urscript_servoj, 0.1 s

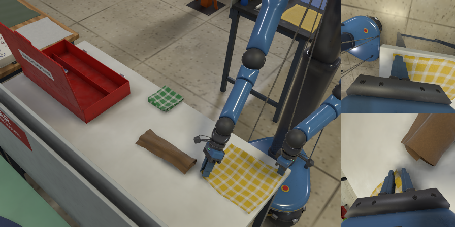R joints -15 32 36 -8 -37 -121, 684 -68 23, 53 6 -85, -51 -77 -38, 21. L joints -7 3 84 0 -87 -83, 447 168 14, 0 0 -100, 100 0 0, 0. Torso joints 828. Base. Camera 1457 399 1305, -52 -46 -72, -68 74 3
servoj([-0.2677, 0.5587, 0.6324, -0.1360, -0.6395, -2.1183]) # right
rq_move(199) # right
servoj([-0.1283, 0.0492, 1.4671, 0.0034, -1.5131, -1.4428]) # left
rq_move(255) # left
set_torso([0.828])
set_base([0.000, 0.000, 0.0000])

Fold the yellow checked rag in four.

servoj([-0.2647, 0.5418, 0.6824, -0.1269, -0.6998, -2.1240]) # right
rq_move(195) # right
servoj([-0.1289, 0.0539, 1.4814, 0.0030, -1.5404, -1.4334]) # left
rq_move(214) # left
set_base([0.000, 0.000, -0.0003])
